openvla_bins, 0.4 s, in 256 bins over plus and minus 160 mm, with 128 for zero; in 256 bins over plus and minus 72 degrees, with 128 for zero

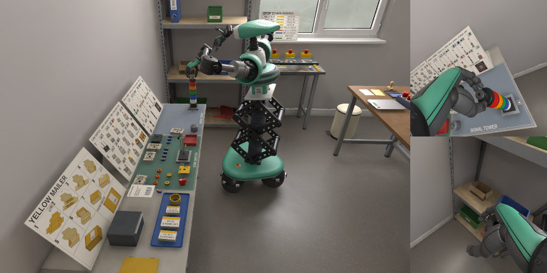R 87 -788 2333, -36 84 41, -31 -52 80, 43, tips 15 7 124, 15 86 125, 6 44 74, -10 40 66, -21 39 60. L -94 -447 1921, 2 83 56, 99 -9 10, 29, tips 14 -25 124, 24 -69 125, 6 -69 125, -10 -40 64, -22 -39 58. Base. Camera 942, -1 -84 -55

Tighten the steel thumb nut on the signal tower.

128 128 128 128 128 128 112 128 128 128 128 128 128 128 128 128 128 128 128 128 128 128 128 127 128 128 102 111 51 128 125 127 128 131 128 128 131 127 128 128 129 128 128 128 128 128 128
